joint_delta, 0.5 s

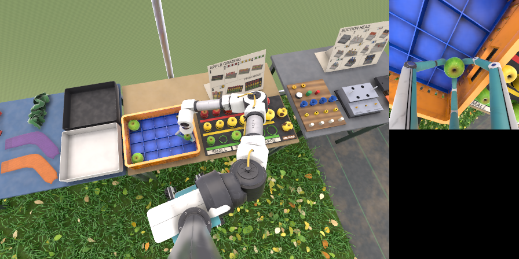R joints 65 42 -100 96 -114 66 -17, 426 -142 59, 0 0 -100, -21 -98 0, 47, tips 0 -30 198, 26 15 199, -26 16 199. Torso joints 493. Base. Camera 29 -30 1252, 33 -14 -93, -39 -92 0

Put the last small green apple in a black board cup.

R551537524575537563512485t500525493i467480487m533480487 B500500500
